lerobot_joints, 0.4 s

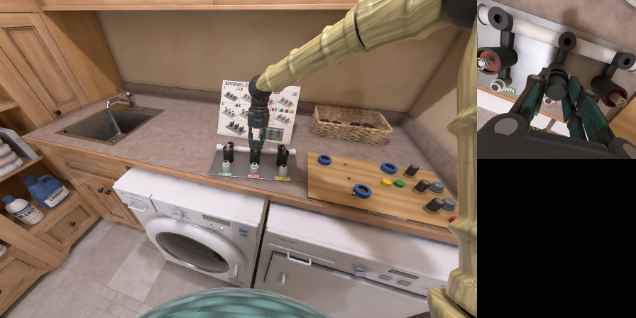R joints 136 9 35 94 -35 -56 44, 767 -9 124, -1 0 -100, -1 -100 0, 31. Torso joints 660. Base. Camera 135 8 558, 76 7 -65, 10 -100 0
{"j1.pos": 135.8, "j2.pos": 8.7, "j3.pos": 34.8, "j4.pos": 93.7, "j5.pos": -35.4, "j6.pos": -56.5, "j7.pos": 44.0, "grip.pos": 27, "t1.pos": 660.3, "forward.pos": 0.0, "left.pos": 0.0, "turn_left.pos": 0.0}

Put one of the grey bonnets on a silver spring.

{"j1.pos": 134.6, "j2.pos": 8.6, "j3.pos": 34.6, "j4.pos": 94.0, "j5.pos": -36.3, "j6.pos": -55.2, "j7.pos": 44.6, "grip.pos": 0, "t1.pos": 660.2, "forward.pos": 0.0, "left.pos": 0.0, "turn_left.pos": 0.0}
